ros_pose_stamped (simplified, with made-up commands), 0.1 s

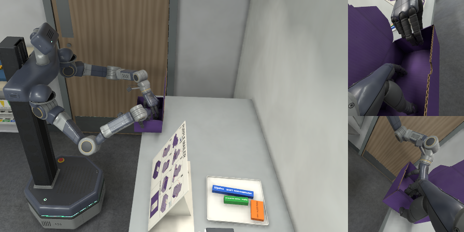R 566 -116 859, 11 18 -98, -3 98 18, 24, tips 15 27 124, 23 66 125, 7 67 126, -11 41 73, -21 39 60. L 598 34 816, 1 -1 -100, -65 76 -1, 86, tips 15 5 124, 24 -96 126, 7 -97 124, -10 -40 65, -21 -39 58. Base. Camera 710 -1566 2001, 2 80 -60, 100 1 4
right_pose: {position: {x: 0.5656, y: -0.1162, z: 0.8592}, orientation: {x: -0.008, y: 0.994, z: 0.091, w: 0.055}}
right_gripper: {position: 0.0243}
right_thumb: {thumb_x: 0.0151, thumb_y: 0.0271, thumb_z: 0.1238}
right_index: {index_x: 0.0234, index_y: 0.0663, index_z: 0.1250}
right_middle: {middle_x: 0.0066, middle_y: 0.0665, middle_z: 0.1257}
right_ring: {ring_x: -0.0105, ring_y: 0.0407, ring_z: 0.0733}
right_little: {little_x: -0.0214, little_y: 0.0389, little_z: 0.0596}
left_pose: {position: {x: 0.5980, y: 0.0339, z: 0.8157}, orientation: {x: -0.347, y: 0.938, z: -0.005, w: 0.004}}
left_gripper: {position: 0.0864}
left_thumb: {thumb_x: 0.0151, thumb_y: 0.0049, thumb_z: 0.1236}
left_index: {index_x: 0.0237, index_y: -0.0961, index_z: 0.1255}
left_middle: {middle_x: 0.0067, middle_y: -0.0970, middle_z: 0.1241}
left_ring: {ring_x: -0.0096, ring_y: -0.0400, ring_z: 0.0652}
left_little: {little_x: -0.0212, little_y: -0.0394, little_z: 0.0583}
base: {forward: 0.0000, left: 0.0000, turn_left: 0.000}

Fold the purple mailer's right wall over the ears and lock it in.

right_pose: {position: {x: 0.5658, y: -0.1166, z: 0.8586}, orientation: {x: -0.008, y: 0.995, z: 0.089, w: 0.053}}
right_thumb: {thumb_x: 0.0147, thumb_y: 0.0267, thumb_z: 0.1239}
right_index: {index_x: 0.0242, index_y: 0.0657, index_z: 0.1250}
right_middle: {middle_x: 0.0066, middle_y: 0.0666, middle_z: 0.1256}
right_ring: {ring_x: -0.0104, ring_y: 0.0414, ring_z: 0.0704}
right_little: {little_x: -0.0215, little_y: 0.0390, little_z: 0.0598}
left_pose: {position: {x: 0.5970, y: 0.0366, z: 0.8019}, orientation: {x: -0.348, y: 0.937, z: 0.001, w: 0.000}}
left_gripper: {position: 0.0834}
left_thumb: {thumb_x: 0.0146, thumb_y: 0.0026, thumb_z: 0.1241}
left_index: {index_x: 0.0234, index_y: -0.0965, index_z: 0.1255}
left_middle: {middle_x: 0.0059, middle_y: -0.0956, middle_z: 0.1254}
left_ring: {ring_x: -0.0096, ring_y: -0.0399, ring_z: 0.0652}
left_little: {little_x: -0.0211, little_y: -0.0394, little_z: 0.0579}
base: {forward: -0.0001, left: -0.0001, turn_left: 0.000}
